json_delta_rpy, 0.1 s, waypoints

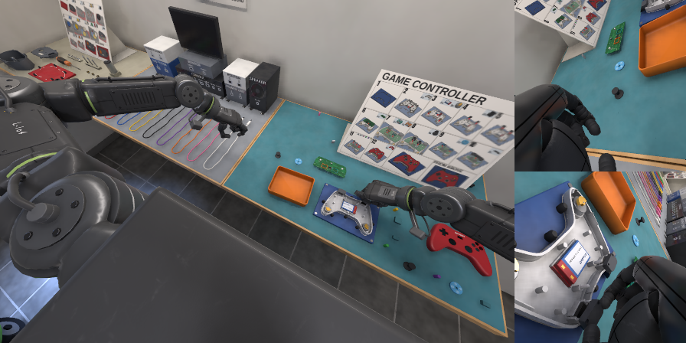R 474 -179 34, 29 -6 -95, 5 100 -4, 11, tips 16 22 91, 15 54 92, 5 37 56, -9 35 51, -18 34 45. L 432 300 123, 0 0 -100, -64 77 0, 12, tips 14 -22 90, 14 -57 92, 6 -37 63, -9 -34 56, -18 -33 50. Base. Head 29 59. Camera 113 33 565, 45 25 -86, 48 -88 0

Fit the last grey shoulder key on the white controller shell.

{"right": {"position": {"x": -0.2, "y": 1.1, "z": -0.5}, "rotation": {"roll": -1.2, "pitch": -3.6, "yaw": -0.4}, "grip": 0.09, "thumb": {"thumb_x": -0.4, "thumb_y": 1.9, "thumb_z": -1.6}, "index": {"index_x": 0.1, "index_y": -3.3, "index_z": -1.2}, "middle": {"middle_x": 0.0, "middle_y": 0.0, "middle_z": 0.1}, "ring": {"ring_x": -0.1, "ring_y": 0.0, "ring_z": 0.0}, "little": {"little_x": -0.4, "little_y": 0.0, "little_z": -0.6}}, "left": {"position": {"x": 0.4, "y": -0.6, "z": 0.1}, "rotation": {"roll": 0.0, "pitch": -0.2, "yaw": 0.0}, "grip": 0.16, "thumb": {"thumb_x": 0.1, "thumb_y": 1.5, "thumb_z": 0.0}, "index": {"index_x": 0.5, "index_y": -0.2, "index_z": -0.2}, "middle": {"middle_x": 0.0, "middle_y": 0.1, "middle_z": -1.3}, "ring": {"ring_x": 0.0, "ring_y": -0.1, "ring_z": -0.9}, "little": {"little_x": 0.2, "little_y": 0.0, "little_z": 0.1}}, "base": {"forward": 0.1, "left": -0.1, "turn_left": 0.1}, "head": {"pan": -0.4, "tilt": -0.1}}
